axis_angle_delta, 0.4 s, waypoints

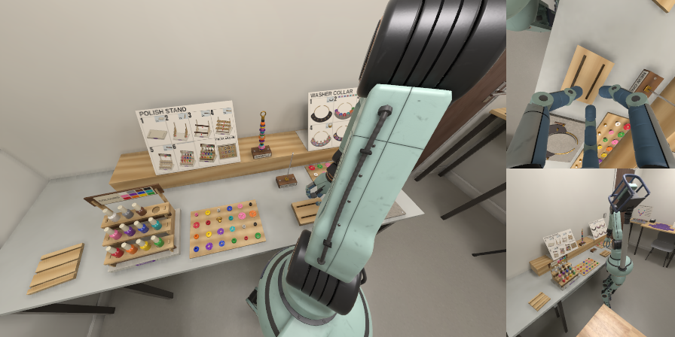R 119 -291 946, 12 3 -99, 82 -57 8, 29, tips 0 -23 147, 20 12 147, -19 11 146. Base. Head -43 49. Camera 27 157 1557, 48 -45 -75, -68 -73 0

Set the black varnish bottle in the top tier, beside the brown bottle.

position: -12.5 -7.2 -4.2; rotation: 0.29 -0.53 -0.80 11.2; index: -0.1 0.0 -0.1; middle: 0.0 0.0 0.0
base: 0.0 0.0 0.0
head: 0.1 0.0
